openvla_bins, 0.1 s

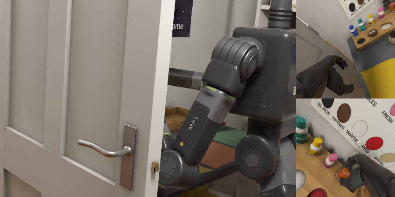R -95 72 1980, -9 97 22, -83 -20 53, 26, tips 15 26 124, 24 66 125, 6 68 125, -11 43 56, -22 42 51. L -126 123 1516, -8 98 20, 84 18 -51, 57, tips 15 -11 124, 24 -83 125, 6 -83 126, -10 -40 66, -21 -39 60. Base. Camera 537, 8 -98 -20

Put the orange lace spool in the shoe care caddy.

128 129 129 128 128 128 31 128 128 128 128 128 128 128 128 128 128 128 128 128 128 128 128 128 128 128 128 128 151 128 128 128 128 128 128 128 128 128 128 128 128 128 128 128 128 128 128
